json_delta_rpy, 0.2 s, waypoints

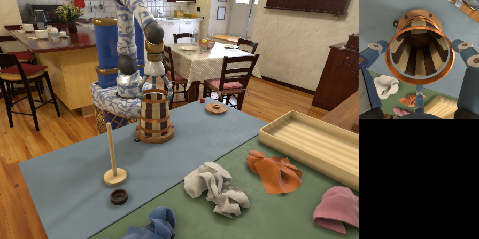R 397 -64 204, -1 -1 -100, 4 100 -1, 122, tips 0 -68 146, 60 36 147, -60 36 145. Base. Camera 1162 -596 598, -65 58 -49, 65 76 4

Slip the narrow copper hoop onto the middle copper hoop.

{"arm": {"position": {"x": 0.0, "y": 0.1, "z": -5.2}, "rotation": {"roll": 0.0, "pitch": -0.1, "yaw": 0.0}, "grip": 0.76, "thumb": {"thumb_x": 0.0, "thumb_y": 13.5, "thumb_z": 1.0}, "index": {"index_x": -12.1, "index_y": -7.8, "index_z": 2.1}, "middle": {"middle_x": 13.6, "middle_y": -9.8, "middle_z": 2.0}}, "base": {"forward": 0.0, "left": 0.1, "turn_left": 0.0}}
